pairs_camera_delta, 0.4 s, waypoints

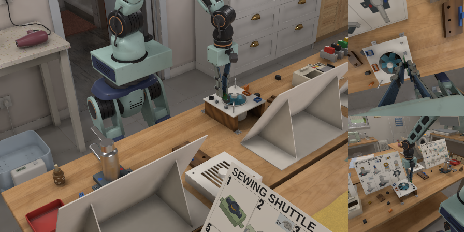R 177 -94 1591, 5 84 54, -80 36 -48, 12. Base. Camera 921, -5 -84 -54

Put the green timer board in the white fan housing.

position x=-3 y=+14 z=+6 rotation rx=-0.2 ry=-0.1 rz=+0.2 grip=-12
